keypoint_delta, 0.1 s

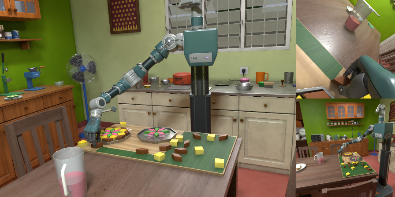R -311 519 1248, 1 100 0, -22 0 -97, 12, tips 15 26 125, 15 63 126, 6 43 74, -10 40 66, -22 39 59. Base. Camera 1302, -1 22 97, 100 6 0

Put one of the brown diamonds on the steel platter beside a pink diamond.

R500500500498500495500500504t500502499i500497499m500500499r500501499l500500499 B500500500
